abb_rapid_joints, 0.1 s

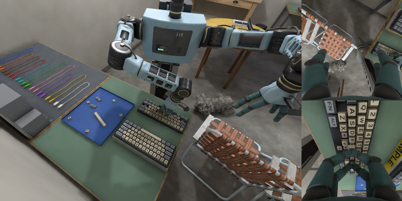R joints 92 1 -107 88 -82 88 -72, 371 25 65, -10 -24 -96, 92 -38 0, 0, tips 18 -7 130, 19 6 131, -19 5 130, -19 -5 130. L joints 120 58 -104 86 -75 103 -62, 497 340 298, 0 0 -100, 0 -100 0, 112, tips 19 66 131, 19 -66 131, -19 -66 131, -19 66 131. Torso joints 698. Base. Camera 834 -34 688, -64 -4 -77, -13 99 6
T_ROB_R: MoveAbsJ [91.8,0.5,-107.1,87.5,-82.5,87.5,-72.1], vmax, fine, tool0;
T_ROB_R: g_MoveTo 0.0;
T_ROB_R: Set_thumb [18.4,-6.7,130.4];
T_ROB_R: Set_index [18.6,6.4,131.1];
T_ROB_R: Set_middle [-18.6,5.4,130.1];
T_ROB_R: Set_ring [-18.6,-5.1,130.2];
T_ROB_L: MoveAbsJ [120.5,57.6,-104.3,85.9,-74.8,102.7,-62.1], vmax, fine, tool0;
T_ROB_L: g_MoveTo 111.7;
T_ROB_L: Set_thumb [18.6,66.1,131.0];
T_ROB_L: Set_index [18.6,-66.1,131.0];
T_ROB_L: Set_middle [-18.6,-66.1,131.0];
T_ROB_L: Set_ring [-18.6,66.1,131.0];
Set_torso [697.8];
Set_base [0.0,0.0,0.0];

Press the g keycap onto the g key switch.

T_ROB_R: MoveAbsJ [91.2,0.5,-107.5,87.2,-83.0,86.9,-72.4], vmax, fine, tool0;
T_ROB_R: Set_thumb [18.5,0.3,128.4];
T_ROB_R: Set_index [18.6,-4.6,126.1];
T_ROB_R: Set_middle [-18.6,-3.8,126.1];
T_ROB_R: Set_ring [-18.6,4.0,126.2];
T_ROB_L: MoveAbsJ [120.4,57.7,-104.3,85.9,-74.8,102.7,-62.1], vmax, fine, tool0;
